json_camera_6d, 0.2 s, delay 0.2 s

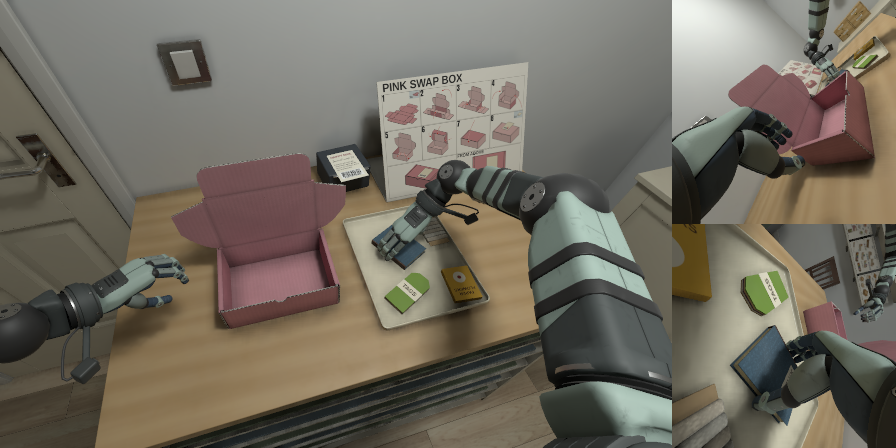R 151 51 780, -17 50 85, -73 51 -45, 74, tips 13 -3 104, 18 85 105, 3 83 105, -10 83 102. L -278 110 565, 32 29 90, -56 83 -7, 28, tips 12 -19 105, 18 -60 105, 3 -60 105, -10 -60 102. Base. Head -14 49. Camera 637, 0 -66 -75
{"right": {"position": [0.151, 0.051, 0.780], "rotation": [0.657, 0.698, -0.284, -0.734, 0.508, -0.450], "gripper": 0.074, "thumb": [0.013, -0.003, 0.104], "index": [0.018, 0.085, 0.105], "middle": [0.003, 0.083, 0.105], "ring": [-0.010, 0.083, 0.102]}, "left": {"position": [-0.278, 0.110, 0.565], "rotation": [0.764, 0.481, -0.430, -0.559, 0.827, -0.067], "gripper": 0.028, "thumb": [0.012, -0.019, 0.105], "index": [0.018, -0.060, 0.105], "middle": [0.003, -0.060, 0.105], "ring": [-0.010, -0.060, 0.102]}, "base": [0.000, 0.000, 0.000], "head": [-0.250, 0.850]}

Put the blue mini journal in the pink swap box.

{"right": {"position": [0.151, 0.046, 0.775], "rotation": [0.657, 0.698, -0.284, -0.734, 0.508, -0.450], "gripper": 0.058, "thumb": [0.013, 0.016, 0.105], "index": [0.018, 0.076, 0.107], "middle": [0.003, 0.078, 0.105], "ring": [-0.010, 0.079, 0.103]}, "left": {"position": [-0.278, 0.110, 0.565], "rotation": [0.764, 0.481, -0.430, -0.559, 0.827, -0.067], "gripper": 0.028, "thumb": [0.012, -0.019, 0.104], "index": [0.018, -0.059, 0.105], "middle": [0.003, -0.060, 0.105], "ring": [-0.010, -0.060, 0.102]}, "base": [0.000, 0.000, 0.000], "head": [-0.249, 0.850]}
